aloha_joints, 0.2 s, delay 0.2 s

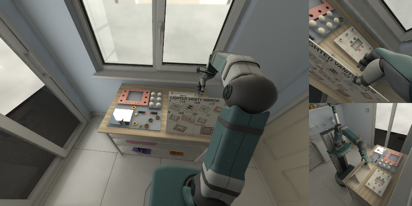R joints 8 26 80 66 -8, 591 -64 1061, -47 -2 -88, 88 -1 -47, 29, tips 15 23 125, 21 68 126, 4 66 126. Torso joints 583. Base. Head 7 47. Camera 20 182 1534, 67 8 -73, 12 -99 0
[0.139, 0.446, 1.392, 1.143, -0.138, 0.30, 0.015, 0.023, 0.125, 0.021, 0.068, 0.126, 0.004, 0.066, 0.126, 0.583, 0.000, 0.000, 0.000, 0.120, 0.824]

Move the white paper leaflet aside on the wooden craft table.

[0.135, 0.527, 1.330, 1.227, -0.159, 0.13, 0.016, 0.037, 0.122, 0.021, 0.059, 0.124, 0.004, 0.062, 0.124, 0.583, 0.000, 0.000, 0.000, 0.120, 0.824]
